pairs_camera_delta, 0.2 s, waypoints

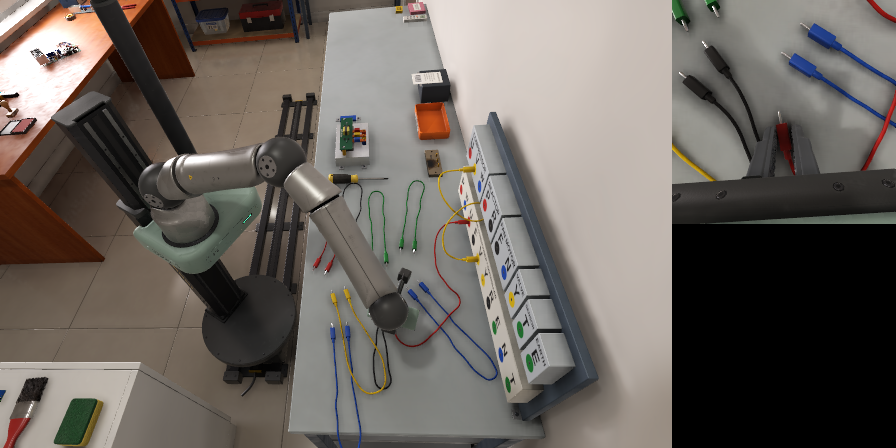R 153 233 934, 22 28 93, 93 22 -29, 16. Base. Camera 1710, -10 -61 -79

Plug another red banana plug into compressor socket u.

position x=+1 y=+1 z=+1 rotation rx=+0.3 ry=+2.3 rz=+2.5 grip=+10 | base forward=+0 left=+0 turn_left=+0.0
